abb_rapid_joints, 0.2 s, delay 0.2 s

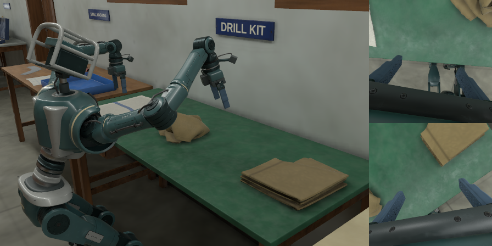R joints 139 65 -103 82 -86 112 -141, 443 -461 1114, 26 -13 -96, -42 -91 1, 110. L joints 141 50 -111 110 125 -96 49, 376 214 1040, 4 -2 -100, -13 -99 2, 110. Torso joints 256. Base. Camera -439 -1436 1519, 55 76 -35, 80 -60 -4
T_ROB_R: MoveAbsJ [139.2,64.6,-103.3,82.2,-85.9,111.6,-141.0], vmax, fine, tool0;
T_ROB_R: g_MoveTo 110.0;
T_ROB_L: MoveAbsJ [140.8,50.1,-110.8,109.5,124.7,-96.1,48.5], vmax, fine, tool0;
T_ROB_L: g_MoveTo 110.0;
Set_torso [255.9];
Set_base [0.0,0.0,0.0];

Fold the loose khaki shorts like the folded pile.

T_ROB_R: MoveAbsJ [134.9,60.8,-100.2,89.5,-79.2,107.0,-142.7], vmax, fine, tool0;
T_ROB_L: MoveAbsJ [137.5,46.8,-108.6,105.0,122.3,-93.7,39.9], vmax, fine, tool0;
Set_base [-0.2,0.0,0.0];
